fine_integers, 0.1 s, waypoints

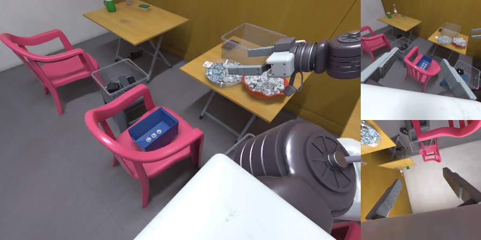R 287 -502 842, 90 4 -44, -5 100 -2, 104. L 462 61 958, 46 -81 -36, -89 -43 -15, 104. Camera 105 -55 1124, 44 -45 -78, -71 -70 0
28739,-50157,84231,-680,20226,129,10400,46248,6131,95769,18479,-12947,13906,10400

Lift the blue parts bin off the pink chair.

28711,-50222,83704,-684,20216,124,10400,46196,6088,95237,18465,-12951,13925,10400
